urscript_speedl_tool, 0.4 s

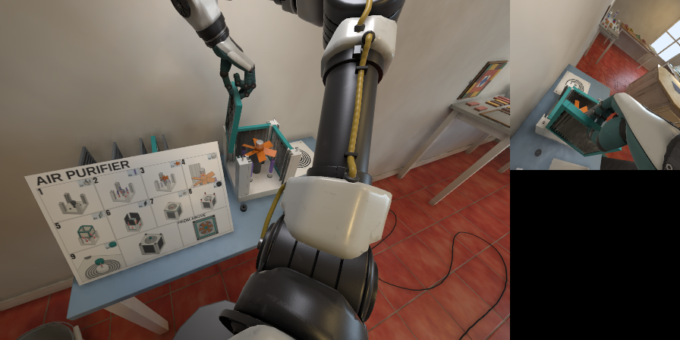R -35 236 542, -8 100 2, 96 7 27, 10, tips 16 38 122, 22 63 125, 3 62 124, -10 40 66, -21 39 60. Base. Head -64 42. Camera 610, 6 70 71, 100 -9 0

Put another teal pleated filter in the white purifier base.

speedl(in_tool([-0.002, 0.014, 0.018, -0.19, -0.10, -0.26]), a=5)
rq_move(255)
set_thumb([0.000, 0.000, 0.000])
set_index([0.000, 0.000, 0.000])
set_middle([0.000, 0.000, 0.000])
set_ring([0.000, 0.000, 0.000])
set_little([0.000, 0.000, 0.000])
set_base([0.000, 0.000, 0.000])
set_head([0.00, 0.00])
